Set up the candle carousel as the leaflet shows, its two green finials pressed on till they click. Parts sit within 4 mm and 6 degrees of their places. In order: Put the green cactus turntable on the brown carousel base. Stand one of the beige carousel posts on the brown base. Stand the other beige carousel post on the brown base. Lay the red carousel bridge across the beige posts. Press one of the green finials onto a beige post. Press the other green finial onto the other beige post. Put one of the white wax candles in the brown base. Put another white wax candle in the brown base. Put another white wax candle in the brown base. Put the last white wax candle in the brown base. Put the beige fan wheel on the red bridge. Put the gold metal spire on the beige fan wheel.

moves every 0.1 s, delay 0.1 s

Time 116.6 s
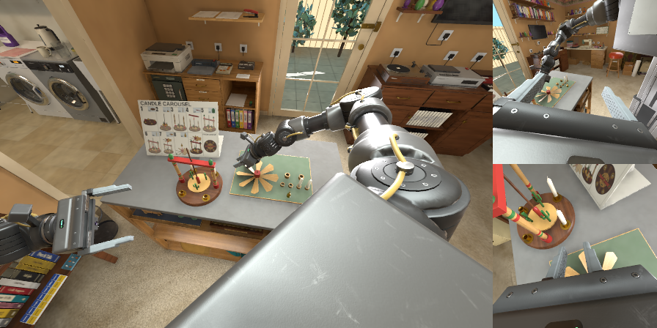C550 R491660387437575522533500594032e585573363 L435598296595507532528529408110e363587206 E461550

R531498495500519500500
R532498495501520500500
R532498495501520501500
R532499495501519501500
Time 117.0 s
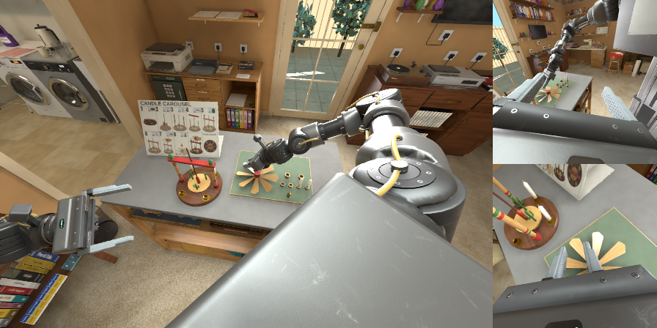C550 R504659385445574539558500582032e595572358 L435598296595507532528529408110e363587206 E461550

R532500495500519501500
R533500495500520500500
R533500495501520500500
R533500495501519500500
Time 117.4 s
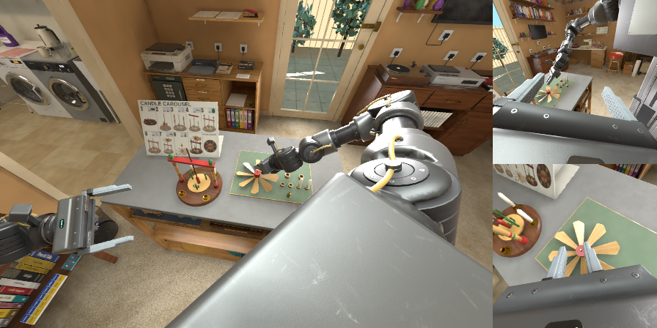C550 R519659383459574554580500560032e603571353 L435598296595507532528529408110e363587206 E461550

R533500494501519500500
R533500495501519500500
R533500494501519500500
R533500494501520500500e505500496
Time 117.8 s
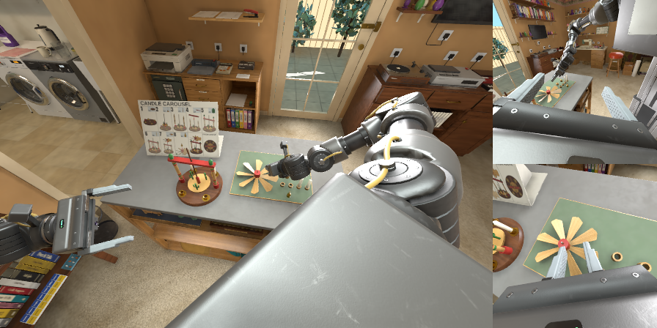C550 R531659381472573563592500540032e606571351 L435598296595507532528529408110e363587206 E461550

R534500494501520500500e504500497
R533500494501519500500e503501498
R533500493501519500500
R534500493501520500500
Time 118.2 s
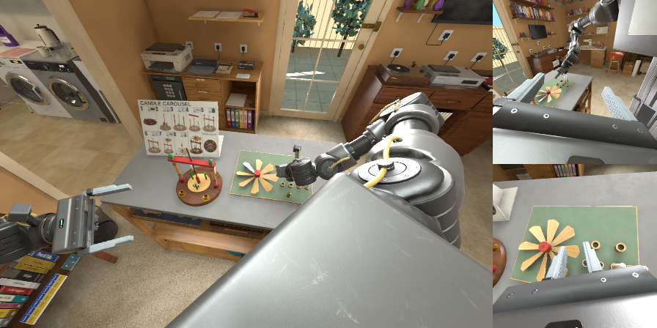C550 R545659379490572569599500514032e609570349 L435598296595507532528529408110e363587206 E461550

R534500493501520500500
R534500493501520500500
R531500493501518500500
R528500493501516499500e503507494
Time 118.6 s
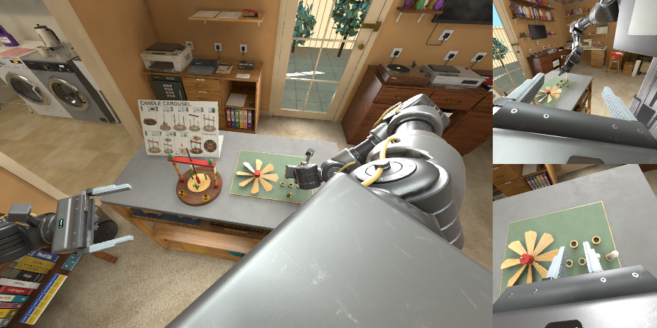C550 R558659376509571570599501486032e611571348 L435598296595507532528529409110e363587206 E461550

R522503495501513499500e501509495
R517510496500510499500e497512500
R510513499500506500500e495512501
R505512499500503500500
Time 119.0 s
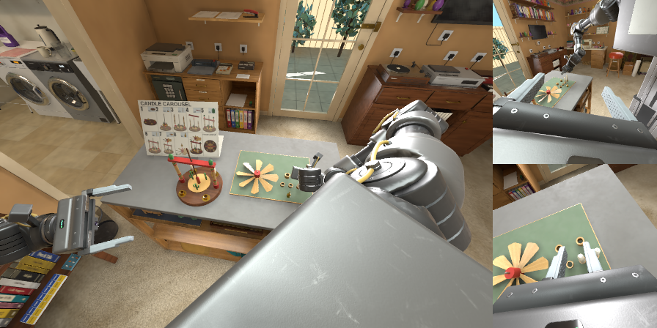C550 R567662374521571567595500469032e610576347 L435598296595507532529529409110e363587206 E461550

R502508500
R500504500
R500502500
hold
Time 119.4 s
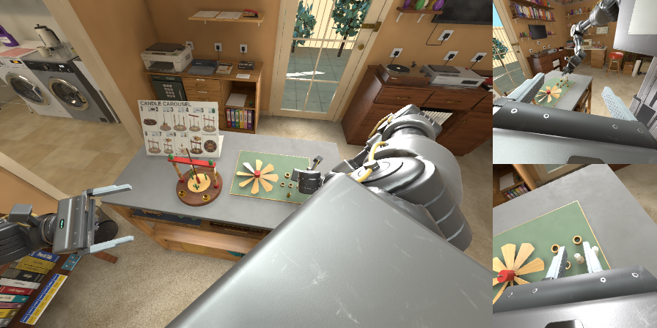C550 R568664373522571567595500468032e610577346 L435598296595507532529529408110e363587206 E461550

hold
hold
R499504500
R499509500e498513496
R499517500e500521492
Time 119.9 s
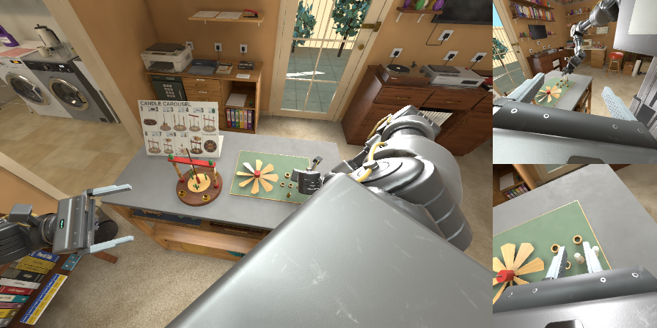C550 R567666374522571567595501468032e609579346 L435598296595507532529529409110e363587206 E461550

R500522499e501525489
R500521500500500499500e502522488
R500517500e502516490
R501512500500500500500e501510493
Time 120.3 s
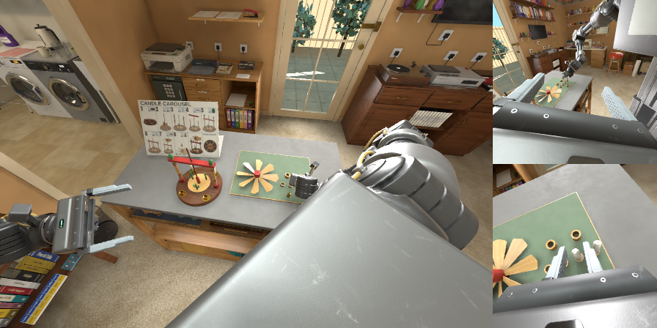C550 R567673373523571567595500468032e610586343 L435598296595507532528529409110e363587206 E461550

R500509500
hold
R500501500
hold
